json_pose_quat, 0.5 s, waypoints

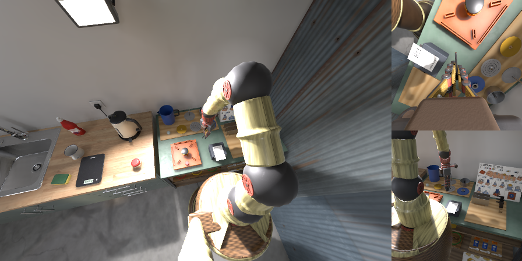R 493 54 1040, 0 -2 -100, 74 67 -2, 3. Base. Camera 45 185 1895, 50 -6 -87, -11 -99 0
{"arm": {"position": [0.493, 0.054, 1.040], "rotation": [0.004, 0.407, 0.913, -0.010], "gripper": 0.003}, "base": [0.000, 0.000, 0.000]}

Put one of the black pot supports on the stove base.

{"arm": {"position": [0.481, 0.154, 1.028], "rotation": [0.001, 0.346, 0.938, -0.004], "gripper": 0.000}}
